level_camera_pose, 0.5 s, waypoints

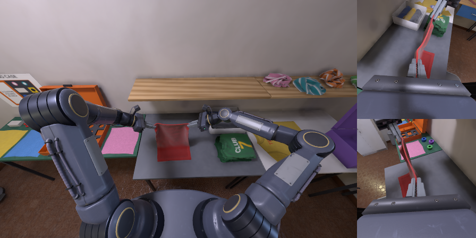R 69 574 465, -80 58 17, 23 3 97, 3. L -154 574 455, 74 63 22, 31 -4 -95, 3. Base. Head 0 48. Camera 844, 0 74 67, 100 0 0
R517644366420558517523503597003 L462644364574563522531496405003 B500500500 E500500

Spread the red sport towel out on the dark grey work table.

R517657379424559526539509592000 L461657377571563532547491412000 E501500
